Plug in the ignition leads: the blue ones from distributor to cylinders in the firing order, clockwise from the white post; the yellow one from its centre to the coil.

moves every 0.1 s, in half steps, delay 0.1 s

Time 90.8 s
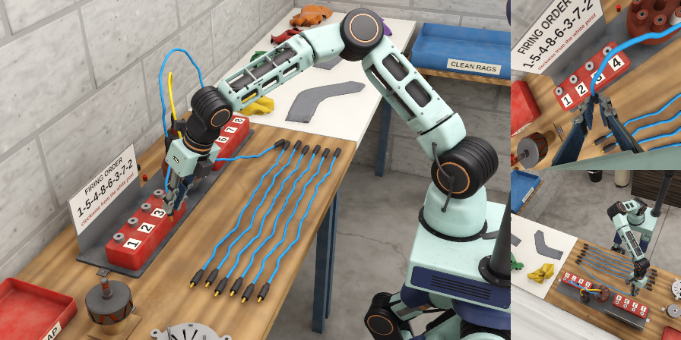C535 R446700514460591510565521573013e551614541

R491486522529480511500e507492501
R489486523529478511500e509496505
R481490526527480510500e504496500
R470492525525482510500e498500496
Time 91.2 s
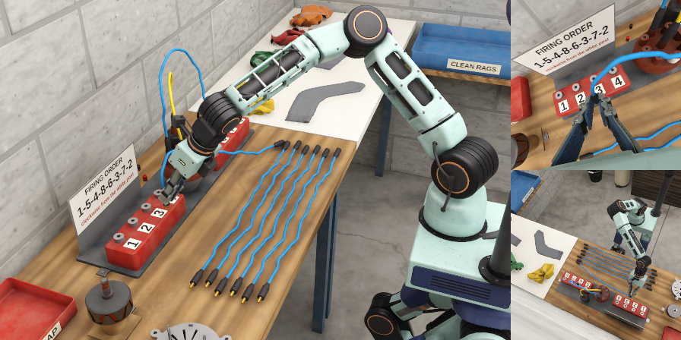C535 R444697519451584521550508586013e553612541

R456498525521484508500e482524509
R447506527517486508500e472538515
R451512523512492506500e474534510
R465516514506494504500e477532508
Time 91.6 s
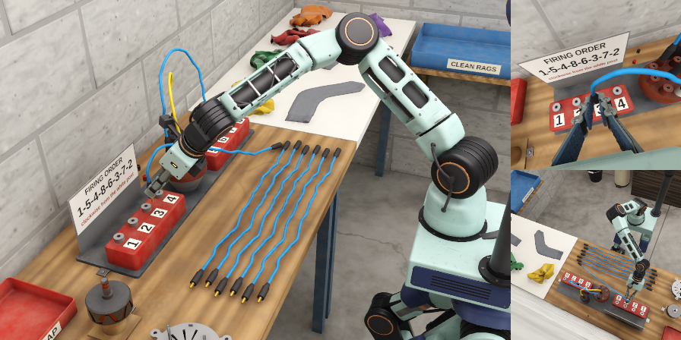C535 R434698525443578527540497592013e549616543

R483514506504498503500e485526511
R495510503e493518512
hold
hold
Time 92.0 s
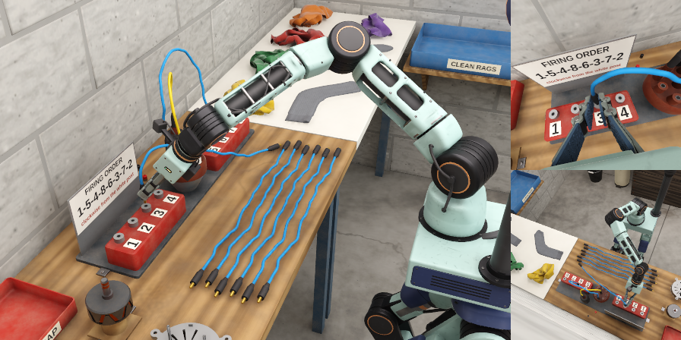C535 R431700526442576528539496592013e546622545

hold
hold
hold
R500502500
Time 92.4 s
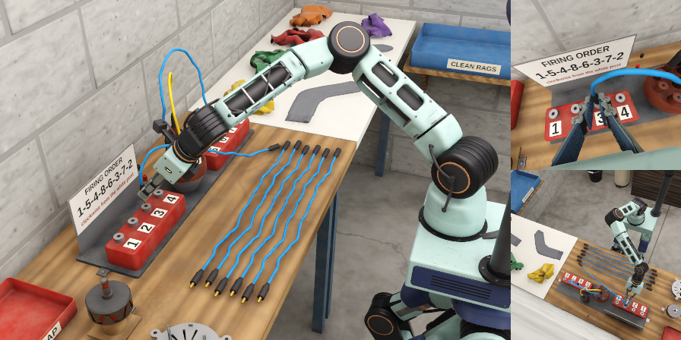C535 R431700526442576528539496592013e546622545

R500508500498498501500
R501514502496498502500
R501514502
R501514502
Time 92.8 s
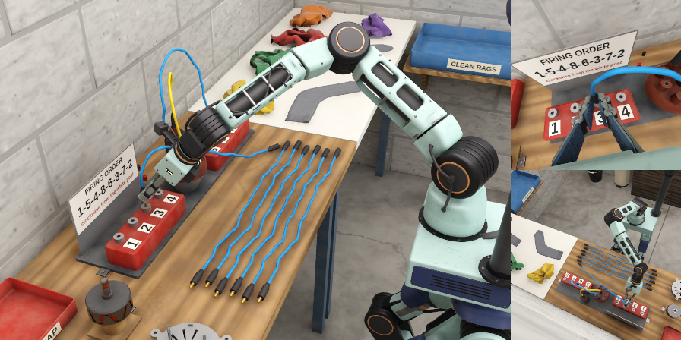C535 R431702526441576527538498592013e546623546

R502520499499502498500
R502530499498500496500
R502540499498500492500
R502546499498500490500
